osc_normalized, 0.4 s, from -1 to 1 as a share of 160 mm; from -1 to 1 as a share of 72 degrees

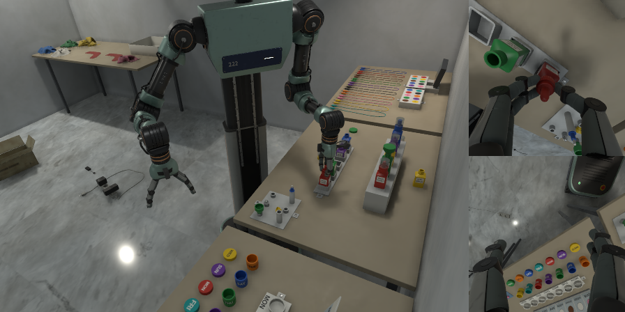R 410 -387 222, 0 0 -100, -21 98 0, 126, tips 0 -75 146, 12 74 147, -12 74 147. L 311 229 98, -5 -1 -100, 98 -21 -4, 20, tips 0 19 145, 12 -18 146, -12 -18 147. Base. Camera 1266 -302 897, -82 14 -55, 23 97 -9

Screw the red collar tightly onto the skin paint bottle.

[0.000, 0.000, 0.000, 0.000, 0.000, 0.000, -1.00, 0.000, 0.000, 0.000, 0.000, 0.000, 0.000, 0.000, 0.000, 0.000, -0.005, -0.013, -0.003, 0.002, 0.002, -0.428, 0.92, 0.000, 0.000, 0.000, 0.000, 0.000, 0.000, 0.000, 0.000, 0.000, 0.000, 0.000, 0.000]
